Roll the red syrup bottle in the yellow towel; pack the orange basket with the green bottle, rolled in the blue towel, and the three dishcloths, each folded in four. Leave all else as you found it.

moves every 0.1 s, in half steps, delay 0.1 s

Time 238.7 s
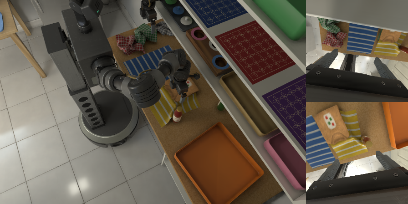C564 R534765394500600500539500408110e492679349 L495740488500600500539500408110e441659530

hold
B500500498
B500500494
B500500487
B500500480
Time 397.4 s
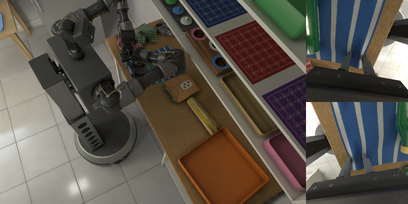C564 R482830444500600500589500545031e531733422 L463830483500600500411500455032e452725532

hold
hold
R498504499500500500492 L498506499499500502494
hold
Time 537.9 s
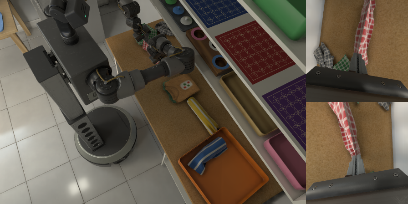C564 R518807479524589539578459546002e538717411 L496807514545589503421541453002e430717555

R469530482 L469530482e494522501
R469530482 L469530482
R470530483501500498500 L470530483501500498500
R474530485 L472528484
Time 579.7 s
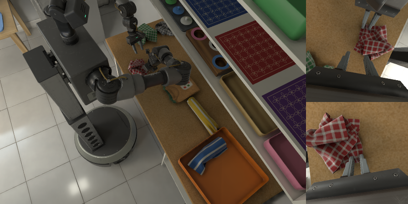C564 R496829473481595524578500563013e536737407 L480811499524593471424500436042e424721559

R500504500
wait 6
R500502500
hold
R500504500
hold
hold
R500502500500500500493
R500502500500500500493
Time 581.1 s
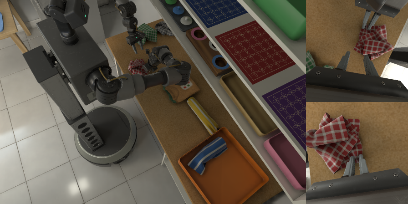C564 R496829473481595524578500563013e536737407 L480811499524593471424500436042e424721559

R500504500500500500493
R500504500500500500495
hold
hold
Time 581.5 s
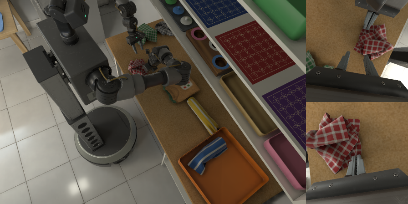C564 R496829473481595524578500563002e536737407 L480811499524593471424500436042e424721559

hold
hold
R500502500
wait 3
R501494498501500498500
R502484497
R506472495504502495500
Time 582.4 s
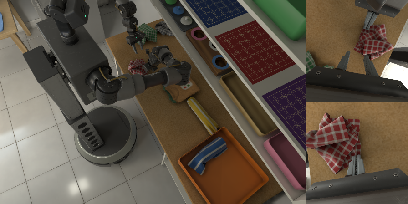C564 R496829473481595524578499563002e536737407 L480811499524593471424500436042e424721559

R510464493505504494500
R516460489506504492500
R519458484506504492500
R527460478507504490500
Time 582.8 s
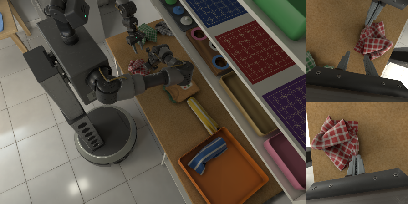C564 R498822471485595528579494561002e539733404 L480811499524593471424500436042e424721559

R533462472510506490500
R536466469509506492500
R536466469509504492500
R536464469507504490500e516468455
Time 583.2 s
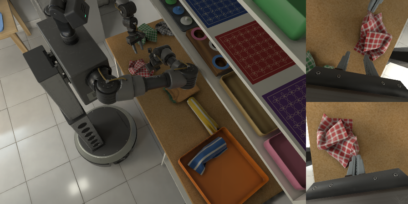C564 R505814465493594534581485557002e543727393 L480811499524593471424500436042e424721559

R533466470506506492500
R533466470505506494500
R531468468505504494500
R530470470503504492500
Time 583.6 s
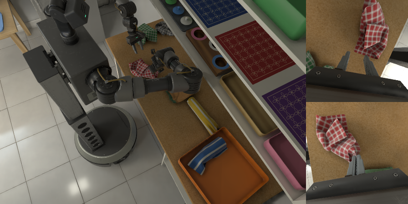C564 R512807459499592538582478553002e546721384 L480811499524593471424500436042e424721559

R524474471502504494500
R518480479502504497500
R514486485
R508492493
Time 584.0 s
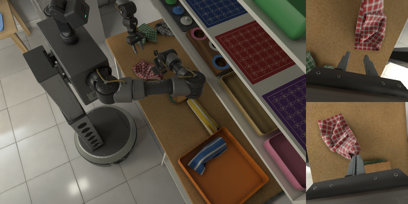C564 R516803454503592540582475551002e547718379 L480811499524593471424500436042e424721559

hold
hold
hold
hold
hold
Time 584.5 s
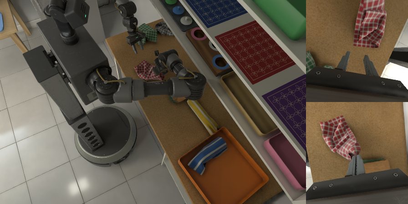C564 R517802454504591540582474551002e547718377 L480811499524593471424500436042e424721559

hold
L504504491502498501500
L510512480503496502497
R500500500501500498500 L515522466503492502500
R501500498 L519530462505492504500e551514466
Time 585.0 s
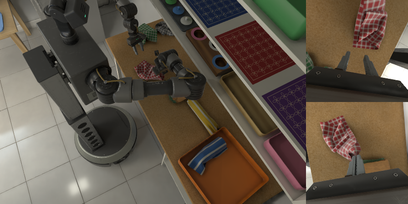C564 R517802454504591540582474551002e547718377 L482814496524593473425500433039e428722556

L519540462506490505500
L520546467506490505500
L514550475504492505500
L511548486503494502500
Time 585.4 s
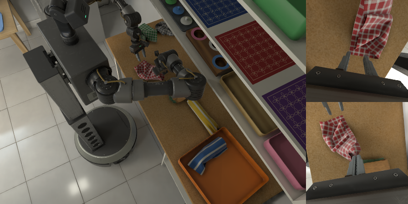C564 R517802453504591541582474551002e547718377 L486821490523595478429500429039e436726550

L505540494
L502530497
L501516498
hold
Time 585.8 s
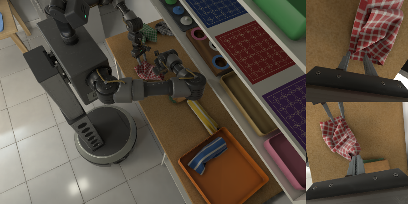C564 R517802454504591541582474551002e547718377 L487829488522595479431500428039e439732546

hold
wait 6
L500502500
L500504500
L501506498
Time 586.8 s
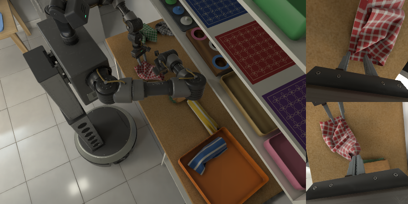C564 R517802454504591541582474551002e547718377 L487829488522595479431501428039e439733546

L501504498500500500493
hold
R500500500
L500506500
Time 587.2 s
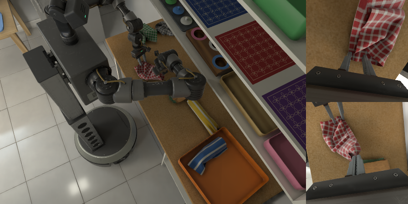C564 R517801453504591541582474551002e547718377 L487829488522595479431500428032e439733546

hold
L500504500
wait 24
L500506500
hold
L500504500
hold
hold
hold
hold
hold
hold
L500506500
hold
hold
L500504500
hold
hold
hold
hold
hold
L500506500
hold
L500504500500500500493
hold
